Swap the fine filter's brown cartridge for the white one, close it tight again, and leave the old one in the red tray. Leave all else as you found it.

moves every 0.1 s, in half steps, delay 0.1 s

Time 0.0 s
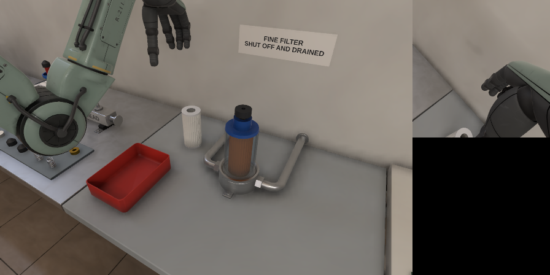C536 R470549414500600500525500597115t519487648i527625649m505626650r484626645e429555341

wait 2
R500502500e495496496
Re493492491
Re489486489
Re486482486
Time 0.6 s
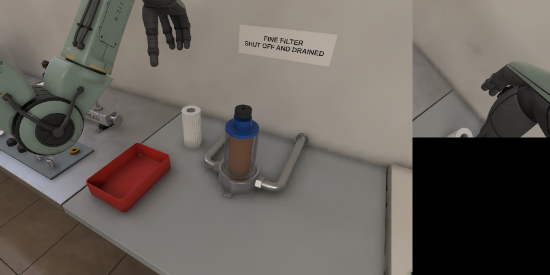C536 R470550414500600500525500597115t519487648i527625649m505626650r484626645e428554340

Re485480483
Re484478482
Re483474480
Re481470479
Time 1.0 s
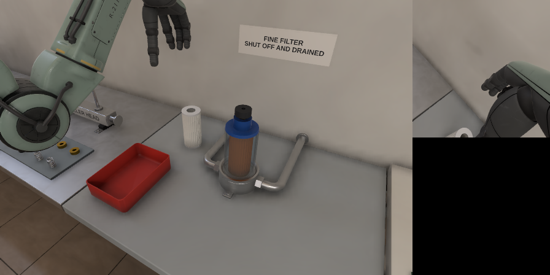C536 R470549414500600500525500597115t519487648i527625649m505626650r484626645e425550337

Re483470480
Re483470480
Re484470482
Re485470483
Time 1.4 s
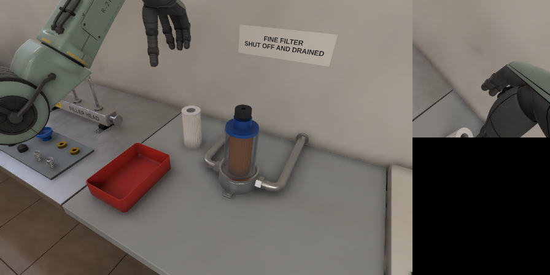C536 R470549415500600500525500597115t519487648i527625649m505626650r484626645e422543332

Re486474486
R500498500e489476489
Re491480490
hold
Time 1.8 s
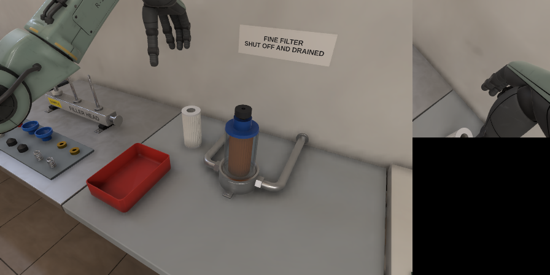C536 R470549414500600500525500597115t519487648i527625649m505626650r484626645e419537329

R500498500e495490496
hold
hold
hold
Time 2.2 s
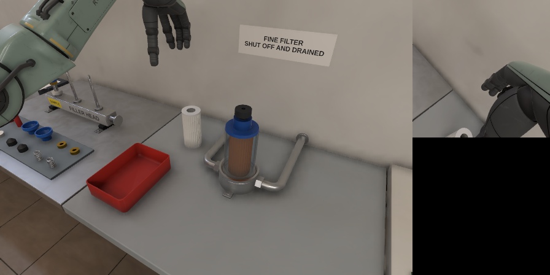C536 R470549414500600500525500597115t519487648i527625649m505626650r484626645e418534328

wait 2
Rr500499500
Ri501500500m501500500r500479501
Ri503500500m502500500r500444487
Rm503500500r502427452
Rr503449440
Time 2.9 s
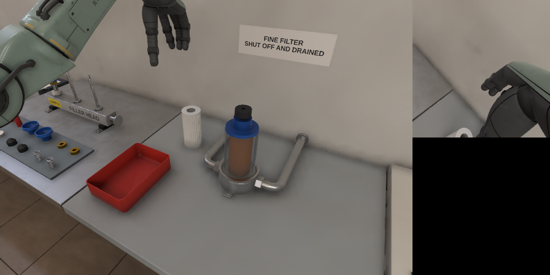C536 R470549414500600500525500597115t519487648i528625649m506626650r483600645e418535328

Rr503480454
Rr501497481
Rr500499492
R501500498500502500500t500501500i500496501m500499500r500500495
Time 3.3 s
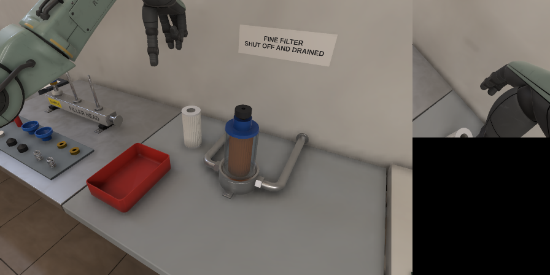C536 R470549414500600500525500597115t519487647i530625649m508626650r487548585e418535328

R509500493500512500500t500505501i500493501m500495500
R520500484500522500500t500508501i500490501m500492500
R526502479500530500500t500510501i501490500m500490500
R529502473500534500500t500510500i501490499m500489500
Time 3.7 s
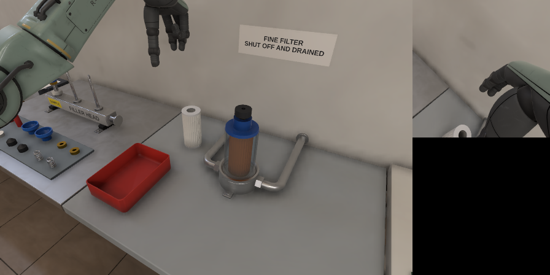C536 R472549413500600500534500594108t520492648i530617650m508621650r487548580e417535327

R531502474500536500500t500510500i500490500m500489500
R530500476501536498500t500510500i500490500m500489500
R530502476498536499500t500511500i500490500m500489500
R531502474498536499500t500511500i500489500m500489500
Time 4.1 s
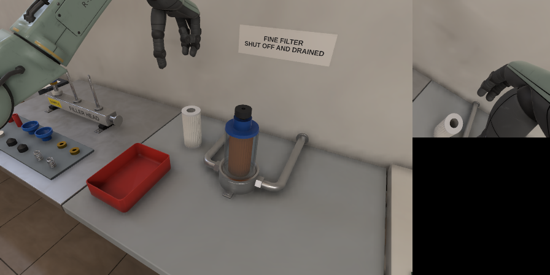C536 R479550407500600501558500581082t520505649i531604650m508607650r487548580e415536325

R532502475500534500500t500511500i500495500m500489500
R530502476500534500500t500509500i500495500m500495500
R530500476499536497500t500503500i500497500m500495500
R530500476499536497500t500502500i500497500
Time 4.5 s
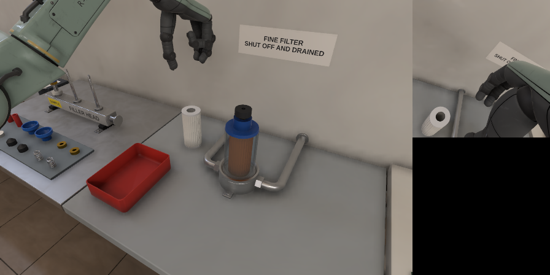C536 R486550401499600501578500562058t520518649i531595650m508594650r487548580e415536324

R530502476498536499500t500503500i500497500m500497500
R531502474498536499500t499500500i500499500m500499500
R531502474500536500500t500501500i500499500m500499500
R532502476500536500500i500501500m500501500
